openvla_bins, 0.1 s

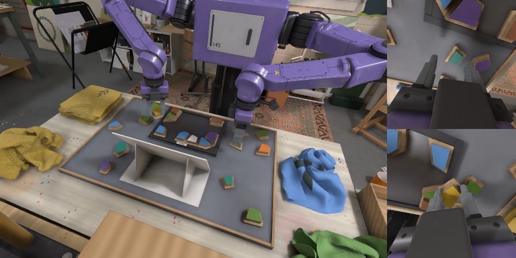R -145 -71 765, -6 73 68, -98 7 -16, 36. L 155 18 686, -5 74 67, 22 -64 73, 55. Base. Camera 552, 4 -74 -67

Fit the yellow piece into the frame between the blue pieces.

140 138 119 129 109 111 92 147 132 127 128 126 126 149 128 128 128
